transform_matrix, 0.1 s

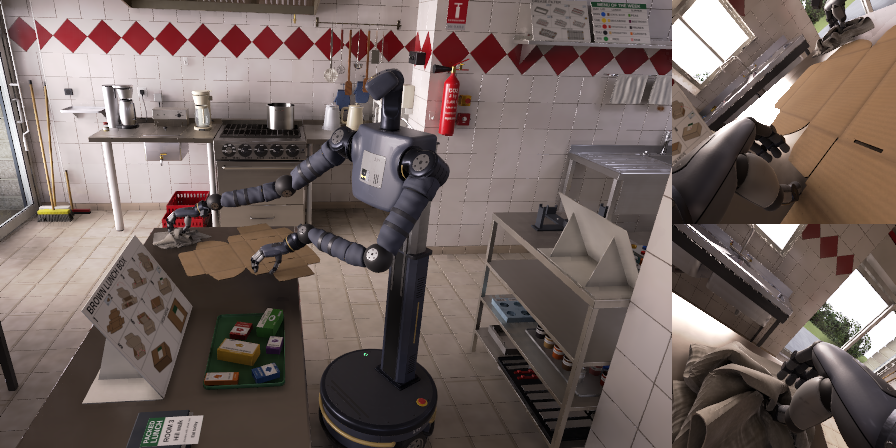R 638 -674 911, 35 -24 -91, 75 -51 42, 30, tips 15 24 124, 21 70 125, 4 69 125, -12 70 122, -27 72 110. L 472 -171 904, 25 -17 -95, -79 53 -31, 42, tips 15 -19 125, 21 -75 125, 4 -76 125, -12 -76 122, -27 -78 109. Base. Camera 1192 1248 1740, -55 -74 -38, -81 58 3
right matrix: 0.563 0.748 0.351 0.638 0.826 -0.511 -0.237 -0.674 0.002 0.423 -0.906 0.911; gripper: 0.030; thumb: 0.015 0.024 0.124; index: 0.021 0.070 0.125; middle: 0.004 0.069 0.125; ring: -0.012 0.070 0.122; little: -0.027 0.072 0.110
left matrix: -0.557 -0.791 0.253 0.472 -0.830 0.530 -0.171 -0.171 0.001 -0.306 -0.952 0.904; gripper: 0.042; thumb: 0.015 -0.019 0.125; index: 0.021 -0.075 0.125; middle: 0.004 -0.076 0.125; ring: -0.012 -0.076 0.122; little: -0.027 -0.078 0.109
base: 0.000 0.000 0.000

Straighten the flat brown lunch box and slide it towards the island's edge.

right matrix: 0.564 0.748 0.350 0.639 0.826 -0.511 -0.238 -0.674 0.001 0.423 -0.906 0.919; gripper: 0.037; thumb: 0.015 0.020 0.124; index: 0.021 0.072 0.125; middle: 0.004 0.073 0.125; ring: -0.012 0.073 0.122; little: -0.027 0.075 0.110
left matrix: -0.556 -0.791 0.254 0.472 -0.831 0.530 -0.170 -0.170 0.000 -0.306 -0.952 0.901; gripper: 0.047; thumb: 0.014 -0.014 0.125; middle: 0.004 -0.075 0.125; little: -0.028 -0.078 0.109
